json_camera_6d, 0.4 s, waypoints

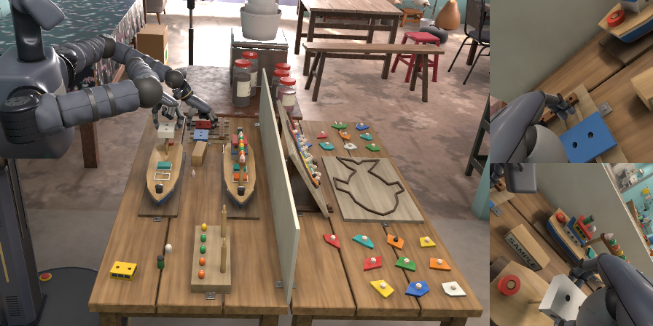R -271 -129 1760, -5 97 22, 100 4 4, 48, tips 15 16 124, 24 79 125, 6 79 125, -10 43 56, -22 41 51. L -176 -141 2028, -5 87 48, -100 -3 -6, 76, tips 15 -1 124, 24 -92 125, 6 -93 125, -10 -40 66, -21 -39 60. Camera 914, 6 -87 -48
{"right": {"position": [-0.271, -0.129, 1.760], "rotation": [-0.034, -0.222, 0.974, 0.998, 0.037, 0.044], "gripper": 0.048, "thumb": [0.015, 0.016, 0.124], "index": [0.024, 0.079, 0.125], "middle": [0.006, 0.079, 0.125], "ring": [-0.010, 0.043, 0.056], "little": [-0.022, 0.041, 0.051]}, "left": {"position": [-0.176, -0.141, 2.028], "rotation": [0.038, 0.485, -0.874, -0.998, -0.028, -0.059], "gripper": 0.076, "thumb": [0.015, -0.001, 0.124], "index": [0.024, -0.092, 0.125], "middle": [0.006, -0.093, 0.125], "ring": [-0.010, -0.040, 0.066], "little": [-0.021, -0.039, 0.060]}}

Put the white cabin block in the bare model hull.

{"right": {"position": [-0.272, -0.121, 1.765], "rotation": [-0.035, -0.223, 0.974, 0.998, 0.036, 0.044], "gripper": 0.034, "thumb": [0.018, 0.040, 0.119], "index": [0.023, 0.066, 0.123], "middle": [0.006, 0.067, 0.122], "ring": [-0.010, 0.043, 0.055], "little": [-0.021, 0.040, 0.052]}, "left": {"position": [-0.177, -0.141, 2.027], "rotation": [0.038, 0.485, -0.874, -0.998, -0.027, -0.059], "gripper": 0.076, "thumb": [0.015, -0.001, 0.124], "index": [0.024, -0.092, 0.125], "middle": [0.006, -0.092, 0.125], "ring": [-0.010, -0.041, 0.065], "little": [-0.021, -0.039, 0.059]}}
